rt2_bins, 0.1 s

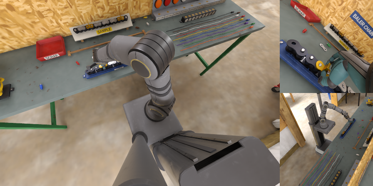R 466 216 46, 2 8 -100, 100 -2 2, 10, tips 15 23 90, 15 54 92, 6 38 53. Base. Camera -8 139 577, 34 -14 -93, -37 -93 0

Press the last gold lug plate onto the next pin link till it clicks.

0 135 129 136 128 128 127 207 127 126 128 127 129 129 128 128 128 128 128 128
